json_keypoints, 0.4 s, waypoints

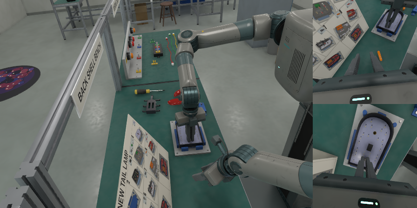R 543 30 894, 0 0 -100, -98 -18 0, 8. L 549 289 974, 36 -47 -81, -79 -61 0, 40. Base. Camera 671 804 1705, 2 -80 -60, -99 5 -10
{"right": {"points": [542.5, 30.4, 1013.5, 556.6, 32.7, 893.6, 529.4, 27.6, 893.5]}, "left": {"points": [505.7, 345.1, 1070.5, 525.6, 270.9, 973.6, 572.7, 307.5, 973.6]}, "base": [0.0, 0.0, 0.000]}

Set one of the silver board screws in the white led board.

{"right": {"points": [542.5, 29.7, 1014.5, 560.5, 41.4, 894.6, 525.2, 17.6, 894.5]}, "left": {"points": [505.8, 345.1, 1070.5, 525.7, 270.9, 973.6, 572.9, 307.6, 973.6]}, "base": [0.1, 0.0, 0.000]}
